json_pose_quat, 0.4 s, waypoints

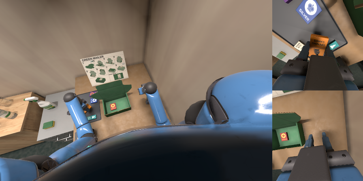R 429 -179 213, 44 1 -90, 1 -100 0, 32. L 477 331 83, -1 0 -100, -79 -62 1, 51. Base. Camera 94 -19 869, 47 -15 -87, -30 -95 0
{"right": {"position": [0.429, -0.179, 0.213], "rotation": [0.002, -0.974, -0.007, -0.225], "gripper": 0.032}, "left": {"position": [0.477, 0.331, 0.083], "rotation": [0.002, 0.899, -0.438, -0.002], "gripper": 0.051}, "base": [0.000, 0.000, 0.000]}

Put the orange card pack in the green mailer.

{"left": {"position": [0.428, 0.212, 0.110], "rotation": [0.014, 0.836, -0.549, -0.007], "gripper": 0.040}}
